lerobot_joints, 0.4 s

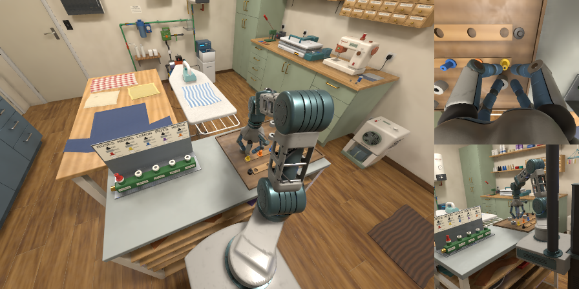R joints 56 -37 8 118 -1 54 -64, 462 -236 97, 0 1 -100, 69 72 1, 30, tips 0 -25 157, 24 0 158, 0 25 157, -24 0 158. Torso joints 590. Base. Head -23 46. Camera 14 131 703, 64 -27 -72, -39 -92 0
{"j1.pos": 55.6, "j2.pos": -37.3, "j3.pos": 7.6, "j4.pos": 118.2, "j5.pos": -0.7, "j6.pos": 54.3, "j7.pos": -63.9, "grip.pos": 19, "thumb_x.pos": 0.0, "thumb_y.pos": -24.5, "thumb_z.pos": 157.4, "index_x.pos": 24.1, "index_y.pos": 0.0, "index_z.pos": 157.7, "middle_x.pos": 0.0, "middle_y.pos": 24.5, "middle_z.pos": 157.2, "ring_x.pos": -24.2, "ring_y.pos": 0.0, "ring_z.pos": 157.7, "t1.pos": 589.8, "forward.pos": 0.0, "left.pos": 0.0, "turn_left.pos": 0.0, "pan.pos": -22.9, "tilt.pos": 45.8}

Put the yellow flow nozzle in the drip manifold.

{"j1.pos": 55.9, "j2.pos": -37.2, "j3.pos": 7.8, "j4.pos": 118.0, "j5.pos": -0.3, "j6.pos": 54.1, "j7.pos": -64.6, "grip.pos": 19, "thumb_x.pos": 0.0, "thumb_y.pos": -24.2, "thumb_z.pos": 157.4, "index_x.pos": 24.2, "index_y.pos": 0.0, "index_z.pos": 157.7, "middle_x.pos": 0.0, "middle_y.pos": 24.8, "middle_z.pos": 157.1, "ring_x.pos": -24.3, "ring_y.pos": 0.0, "ring_z.pos": 157.7, "t1.pos": 589.8, "forward.pos": 0.0, "left.pos": 0.0, "turn_left.pos": 0.0, "pan.pos": -22.9, "tilt.pos": 45.8}
